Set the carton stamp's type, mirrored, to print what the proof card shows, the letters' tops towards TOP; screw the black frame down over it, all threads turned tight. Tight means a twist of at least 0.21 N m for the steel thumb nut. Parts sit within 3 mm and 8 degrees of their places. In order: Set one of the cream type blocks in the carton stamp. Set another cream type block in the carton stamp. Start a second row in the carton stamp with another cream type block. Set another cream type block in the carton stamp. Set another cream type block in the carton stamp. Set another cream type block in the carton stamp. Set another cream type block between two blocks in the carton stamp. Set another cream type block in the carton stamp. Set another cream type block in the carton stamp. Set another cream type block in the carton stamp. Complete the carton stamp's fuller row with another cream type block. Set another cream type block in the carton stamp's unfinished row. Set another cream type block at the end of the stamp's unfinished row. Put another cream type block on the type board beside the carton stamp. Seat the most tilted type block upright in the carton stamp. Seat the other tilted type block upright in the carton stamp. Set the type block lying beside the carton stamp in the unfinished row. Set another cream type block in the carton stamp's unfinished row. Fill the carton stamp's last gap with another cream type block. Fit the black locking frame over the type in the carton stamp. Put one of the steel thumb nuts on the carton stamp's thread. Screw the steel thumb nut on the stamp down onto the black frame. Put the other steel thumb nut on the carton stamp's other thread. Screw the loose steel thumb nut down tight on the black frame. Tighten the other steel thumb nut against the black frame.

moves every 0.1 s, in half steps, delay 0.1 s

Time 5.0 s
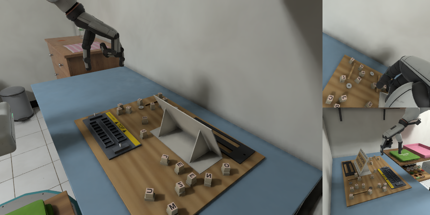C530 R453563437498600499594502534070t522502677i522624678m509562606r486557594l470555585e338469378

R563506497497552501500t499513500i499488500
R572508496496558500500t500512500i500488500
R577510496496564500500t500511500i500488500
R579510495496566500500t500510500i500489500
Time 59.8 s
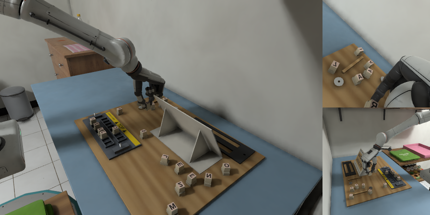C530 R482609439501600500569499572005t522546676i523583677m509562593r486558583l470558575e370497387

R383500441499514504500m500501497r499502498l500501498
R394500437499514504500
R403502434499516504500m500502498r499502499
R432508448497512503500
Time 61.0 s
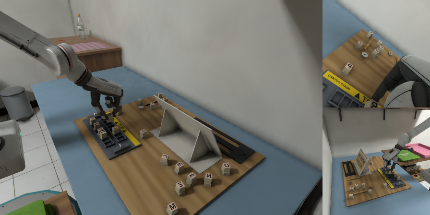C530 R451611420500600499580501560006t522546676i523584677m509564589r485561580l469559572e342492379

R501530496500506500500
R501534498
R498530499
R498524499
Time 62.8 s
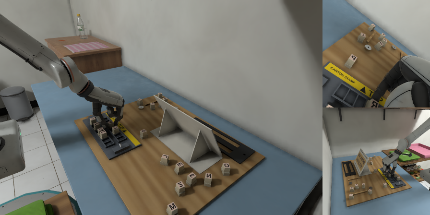C530 R451621419500600500582501558018t522539676i522592677m509564591r486559582l469558574e349492381

Ri499507501m500496509r500498509l501499504
Rm499498511r500499507l502497505
Rm499500508r500499507l501498504
R500496500r500500503l501498504
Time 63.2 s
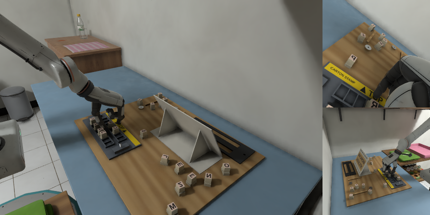C530 R451621419500600500582501558025t521534676i521600678m509561602r486557592l470555580e349492381

R501480503m500501503r500500502
R506462513500498500500l500501502
R517460543500490500500m500500502
R531474574500482500500l500501502
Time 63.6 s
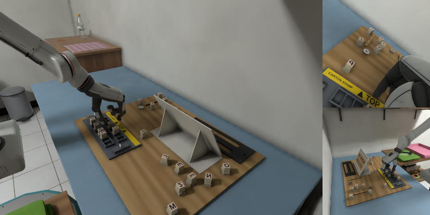C530 R453615424500600500580500560026t521533676i521600678m509562605r486557594l469555583e348492381

R541488593500478500500
R544496601502478501500
R544498606502476501500
R545498604503476499500
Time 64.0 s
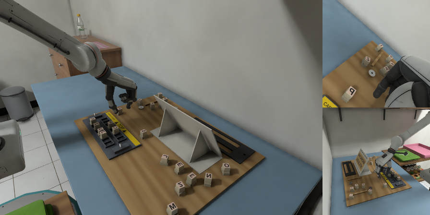C530 R462614445499600498568502573026t521533676i521600678m509561605r486557594l469555585e362495387

R545498604503476499500
R545498604503478499500
R542498600503478497500
R537500587505480498500
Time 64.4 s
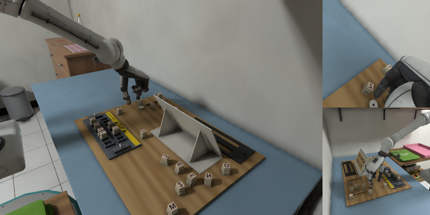C530 R472614467499600497555503584026t521533676i521600678m509561605r486557594l469555585e377502397

R525510561504486500500
R513520533503492499500
R504514512
hold
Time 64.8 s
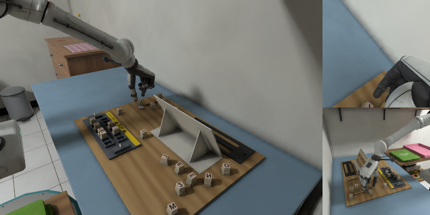C530 R476617476499600498548502588026t521533676i521600678m509562605r486557594l469555585e383507402

R499498497
hold
R501500498t500501501i500496500
R499508497t500503501i500494500
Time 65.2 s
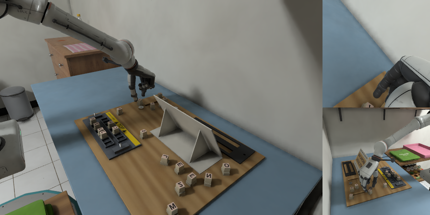C530 R476617476500600499549501587025t521534676i521599678m509562605r486557594l469555585e383506402

R499516497503500499500t500504500i500493499
R499522497t500505500i500493500
R499522497t500505500i500494500
R498518499t500504500i500495500
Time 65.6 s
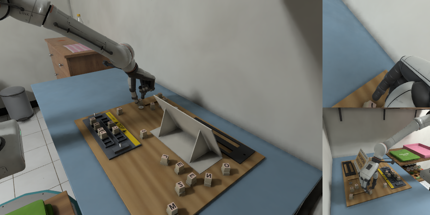C530 R476621476500600500548500587016t522539677i522591679m509562605r486557594l469555585e385507402

R498508499t500505500i501493500
R498502499t500505500
Rt500505500i501494500
Rt499505500i500494500
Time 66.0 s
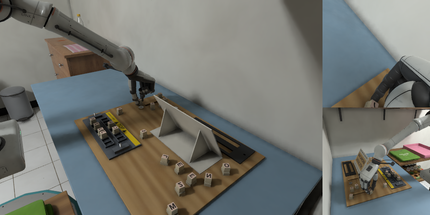C530 R476623476500600500548500587008t522544677i523584679m509562605r486557594l469555585e385508403

Rt500502499i500497499
R499494497t501507498i501493497m500500497r500500498l501500498
R499486497t501512496i502489495m500499495r500500496l501501496
R499466497500502500500t501513496i502488496r500500496
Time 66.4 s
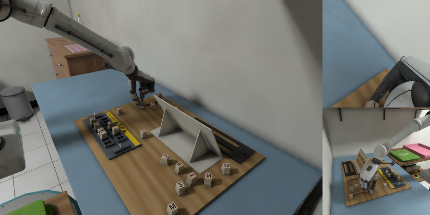C530 R476622476500600500548500587006t521545677i523582678m509562603r486557592l470556583e385507402

R495448496500508500500m500500495r500500496l501501496
R488442487500522500500t501512497m500500495r500500496l501501497
R483448478500538500500r500501496l501501497
R482466476500542500500m500500496r500501496l500501497
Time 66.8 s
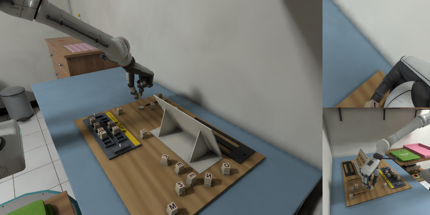C530 R474611474500600500562500578005t521545676i523582678m509562597r486557587l470557578e376502399

R481488477497540501500m500500496r500501496l500501497
R482500480497538501500
R483500483498534499500m500500496r500501496l500501497
R484498481498532499500
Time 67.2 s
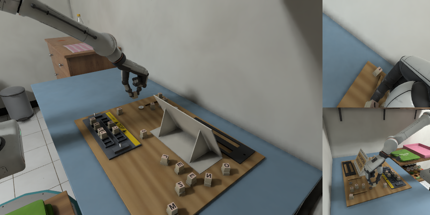C530 R470609469500600500582500557005t521545676i523582678m509562593r486558583l470558575e369498397

R484498481498532499500m500501497r499501497l500501497
R484498481498534499500
R484500481498536499500t502512497m500502498r499502499
R483500478498538499500
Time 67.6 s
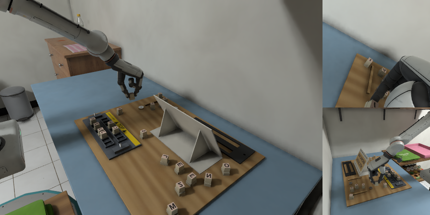C530 R467609465500600501594500534006t521545676i523582678m509563590r486559580l469559572e364497396

R479500472497546501500
R478498470497552501500
R476498469496558499500
R475500466496562499500
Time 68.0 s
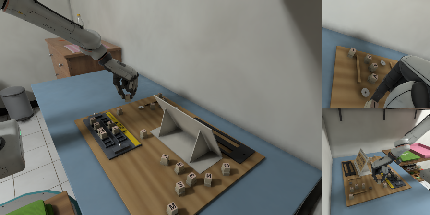C530 R463609459501600501600499496007t522545676i523582678m509564589r485560580l469559572e360496396

R472500463497564501500
R472500463497564501500
R471500465497566501500
R471502465497566503500
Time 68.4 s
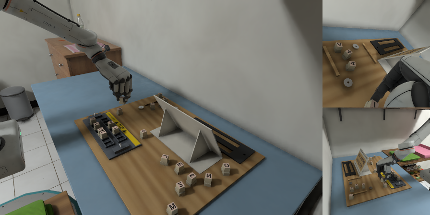C530 R457608451502600501586499449007t522545676i523582678m509564589r485560580l469559572e360496399

R471502465497564503500
R472502463497564503500
R472500463497564503500
R471500465499564504500
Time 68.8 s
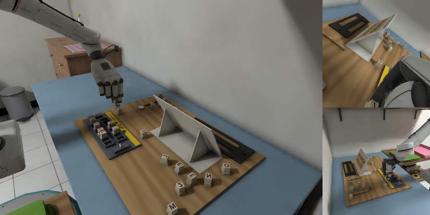C530 R451608444502600500552498415007t522545676i523582678m509564589r485560580l469559572e364499403

R471502465499566502500
R470502462499566504500
R472502463499564504500
R471502465499564504500
